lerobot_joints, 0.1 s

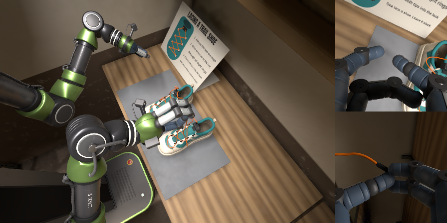R joints -52 -6 136 -48 -92 36, 487 -23 456, 99 -10 12, -11 11 99, 0, tips 0 -4 129, 12 6 132, -12 3 131. L joints 41 0 111 64 -96 71, 518 396 241, 62 -3 -78, 26 -94 24, 0, tips 0 11 146, 12 -18 146, -12 22 98. Torso joints 743. Base. Camera 361 -136 800, 19 37 -91, 89 -45 0
{"right_j1.pos": -52.0, "right_j2.pos": -5.6, "right_j3.pos": 135.6, "right_j4.pos": -48.1, "right_j5.pos": -92.5, "right_j6.pos": 36.4, "right_grip.pos": 0, "right_thumb_x.pos": 0.0, "right_thumb_y.pos": -4.4, "right_thumb_z.pos": 129.2, "right_index_x.pos": 11.5, "right_index_y.pos": 5.5, "right_index_z.pos": 131.7, "right_middle_x.pos": -11.5, "right_middle_y.pos": 2.8, "right_middle_z.pos": 130.5, "left_j1.pos": 41.4, "left_j2.pos": 0.3, "left_j3.pos": 111.2, "left_j4.pos": 63.6, "left_j5.pos": -95.5, "left_j6.pos": 71.3, "left_grip.pos": 0, "left_thumb_x.pos": 0.0, "left_thumb_y.pos": 10.5, "left_thumb_z.pos": 145.7, "left_index_x.pos": 11.5, "left_index_y.pos": -17.5, "left_index_z.pos": 146.4, "left_middle_x.pos": -11.5, "left_middle_y.pos": 21.7, "left_middle_z.pos": 97.8, "t1.pos": 743.1, "forward.pos": 0.0, "left.pos": 0.0, "turn_left.pos": 0.0}

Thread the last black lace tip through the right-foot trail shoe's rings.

{"right_j1.pos": -56.1, "right_j2.pos": -1.5, "right_j3.pos": 131.6, "right_j4.pos": -45.2, "right_j5.pos": -92.0, "right_j6.pos": 31.3, "right_grip.pos": 0, "right_thumb_x.pos": 0.0, "right_thumb_y.pos": -1.1, "right_thumb_z.pos": 127.5, "right_index_x.pos": 11.5, "right_index_y.pos": 0.5, "right_index_z.pos": 128.7, "right_middle_x.pos": -11.5, "right_middle_y.pos": 0.6, "right_middle_z.pos": 129.4, "left_j1.pos": 41.4, "left_j2.pos": 0.3, "left_j3.pos": 111.1, "left_j4.pos": 63.6, "left_j5.pos": -95.5, "left_j6.pos": 71.3, "left_grip.pos": 0, "left_thumb_x.pos": 0.0, "left_thumb_y.pos": 10.4, "left_thumb_z.pos": 146.0, "left_index_x.pos": 11.5, "left_index_y.pos": -17.5, "left_index_z.pos": 146.8, "left_middle_x.pos": -11.5, "left_middle_y.pos": 21.3, "left_middle_z.pos": 98.1, "t1.pos": 743.1, "forward.pos": 0.0, "left.pos": -0.1, "turn_left.pos": 0.0}
